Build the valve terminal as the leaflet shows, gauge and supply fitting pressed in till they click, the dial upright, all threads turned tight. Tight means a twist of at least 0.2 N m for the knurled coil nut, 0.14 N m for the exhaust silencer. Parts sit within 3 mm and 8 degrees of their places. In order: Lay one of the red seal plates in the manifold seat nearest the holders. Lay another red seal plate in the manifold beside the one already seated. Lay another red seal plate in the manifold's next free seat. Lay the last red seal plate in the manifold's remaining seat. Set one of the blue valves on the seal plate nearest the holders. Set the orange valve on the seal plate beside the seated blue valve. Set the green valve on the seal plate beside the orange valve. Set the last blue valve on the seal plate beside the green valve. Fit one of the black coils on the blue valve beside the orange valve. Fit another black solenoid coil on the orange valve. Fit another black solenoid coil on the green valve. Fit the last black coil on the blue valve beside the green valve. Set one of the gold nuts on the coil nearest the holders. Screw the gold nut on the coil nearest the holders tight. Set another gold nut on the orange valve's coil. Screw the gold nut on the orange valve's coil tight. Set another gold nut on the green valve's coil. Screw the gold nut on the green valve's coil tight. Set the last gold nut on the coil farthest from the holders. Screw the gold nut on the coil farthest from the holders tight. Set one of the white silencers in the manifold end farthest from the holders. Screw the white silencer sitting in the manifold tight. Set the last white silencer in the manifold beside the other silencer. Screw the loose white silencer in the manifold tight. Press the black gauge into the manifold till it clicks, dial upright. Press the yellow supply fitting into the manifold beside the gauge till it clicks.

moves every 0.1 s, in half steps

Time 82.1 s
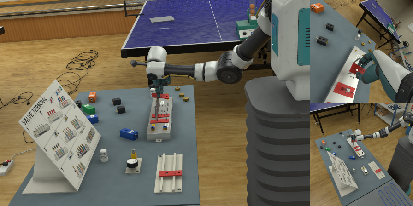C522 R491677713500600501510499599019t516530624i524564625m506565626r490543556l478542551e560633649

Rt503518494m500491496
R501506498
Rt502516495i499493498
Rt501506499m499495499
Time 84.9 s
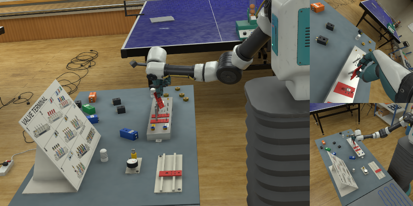C522 R491677713500600501510499599010t515535624i524560625m506559625r490541564l478539558e560633649

R504482499r500500502
R503484497
R503486497
R501490498
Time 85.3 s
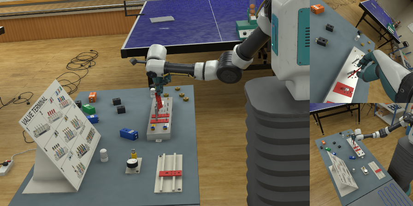C522 R491674713500600501510499599012t515533625i524560626m506560625r490541566l478539559e560633649

R501492498
R501494498
hold
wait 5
Rt500489500i500511500m500511500
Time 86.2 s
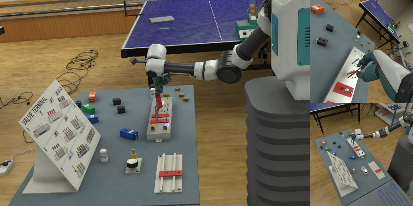C522 R491674713500600500510500599012t515533625i524560626m506560625r490541566l478539559e560633649

Rt500483500i500517500m500517500
Rm500514500
hold
hold
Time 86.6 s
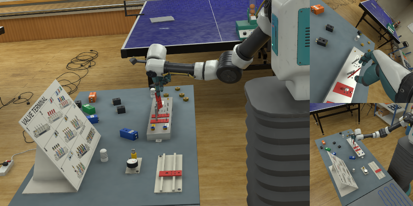C522 R491674713500600500510500599043t515518625i524576626m506576625r490541566l478539559e560633649

hold
hold
hold
R501488498
R501476498
